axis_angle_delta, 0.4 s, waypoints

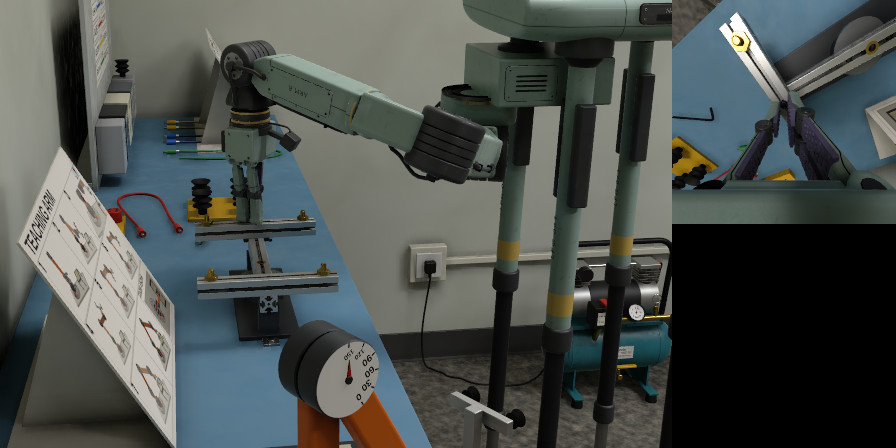R 631 75 964, 0 0 -100, 52 85 0, 9. Base. Camera 740 1611 1452, -15 -94 -32, -99 16 1

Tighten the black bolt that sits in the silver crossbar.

position: 0.0 0.0 -0.1; rotation: 0.19 -0.42 0.89 0.2; gripper: 2.4
base: -0.1 0.0 0.0
